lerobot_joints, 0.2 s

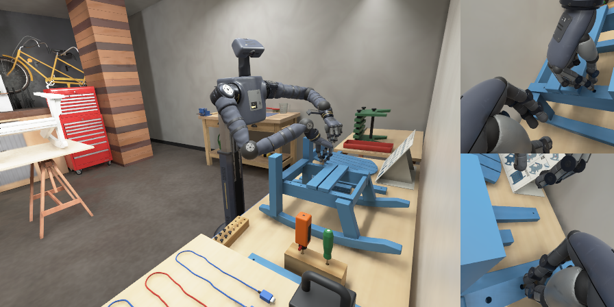R joints 36 11 -52 97 30 -73 10, 508 52 237, 0 0 -100, 69 72 0, 0, tips 15 39 125, 23 50 126, 6 56 125, -10 40 64, -22 39 58. L joints 68 65 -86 117 62 -34 17, 505 178 310, 12 -12 -99, -72 68 -17, 17, tips 15 -31 124, 24 -62 125, 6 -63 125, -10 -40 66, -21 -39 60. Torso joints 801. Base. Camera 915 -1109 664, -65 70 -30, 75 66 -7
{"right_j1.pos": 36.0, "right_j2.pos": 11.5, "right_j3.pos": -51.6, "right_j4.pos": 96.8, "right_j5.pos": 30.0, "right_j6.pos": -73.0, "right_j7.pos": 10.3, "right_grip.pos": 0, "right_thumb_x.pos": 14.7, "right_thumb_y.pos": 39.4, "right_thumb_z.pos": 124.9, "right_index_x.pos": 23.4, "right_index_y.pos": 49.9, "right_index_z.pos": 125.5, "right_middle_x.pos": 6.3, "right_middle_y.pos": 55.5, "right_middle_z.pos": 125.4, "right_ring_x.pos": -9.9, "right_ring_y.pos": 40.4, "right_ring_z.pos": 63.7, "right_little_x.pos": -21.6, "right_little_y.pos": 39.1, "right_little_z.pos": 57.7, "left_j1.pos": 68.5, "left_j2.pos": 64.6, "left_j3.pos": -86.5, "left_j4.pos": 116.7, "left_j5.pos": 61.9, "left_j6.pos": -34.1, "left_j7.pos": 17.3, "left_grip.pos": 18, "left_thumb_x.pos": 15.1, "left_thumb_y.pos": -30.6, "left_thumb_z.pos": 124.3, "left_index_x.pos": 23.5, "left_index_y.pos": -62.4, "left_index_z.pos": 125.1, "left_middle_x.pos": 5.9, "left_middle_y.pos": -62.8, "left_middle_z.pos": 125.0, "left_ring_x.pos": -9.9, "left_ring_y.pos": -40.3, "left_ring_z.pos": 66.3, "left_little_x.pos": -21.4, "left_little_y.pos": -39.0, "left_little_z.pos": 59.7, "t1.pos": 801.1, "forward.pos": 0.0, "left.pos": 0.0, "turn_left.pos": 0.0}

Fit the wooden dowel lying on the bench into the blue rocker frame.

{"right_j1.pos": 35.7, "right_j2.pos": 11.4, "right_j3.pos": -51.8, "right_j4.pos": 96.5, "right_j5.pos": 29.7, "right_j6.pos": -72.5, "right_j7.pos": 10.2, "right_grip.pos": 0, "right_thumb_x.pos": 15.2, "right_thumb_y.pos": 41.8, "right_thumb_z.pos": 124.7, "right_index_x.pos": 24.1, "right_index_y.pos": 53.1, "right_index_z.pos": 125.6, "right_middle_x.pos": 6.2, "right_middle_y.pos": 54.5, "right_middle_z.pos": 124.7, "right_ring_x.pos": -9.9, "right_ring_y.pos": 40.5, "right_ring_z.pos": 64.1, "right_little_x.pos": -21.2, "right_little_y.pos": 39.1, "right_little_z.pos": 58.3, "left_j1.pos": 68.5, "left_j2.pos": 64.6, "left_j3.pos": -86.5, "left_j4.pos": 116.7, "left_j5.pos": 61.9, "left_j6.pos": -34.1, "left_j7.pos": 17.3, "left_grip.pos": 18, "left_thumb_x.pos": 15.7, "left_thumb_y.pos": -30.1, "left_thumb_z.pos": 124.1, "left_index_x.pos": 23.6, "left_index_y.pos": -62.6, "left_index_z.pos": 125.1, "left_middle_x.pos": 5.9, "left_middle_y.pos": -63.0, "left_middle_z.pos": 125.1, "left_ring_x.pos": -9.9, "left_ring_y.pos": -40.3, "left_ring_z.pos": 66.6, "left_little_x.pos": -21.2, "left_little_y.pos": -39.0, "left_little_z.pos": 60.1, "t1.pos": 801.1, "forward.pos": 0.0, "left.pos": 0.0, "turn_left.pos": 0.0}
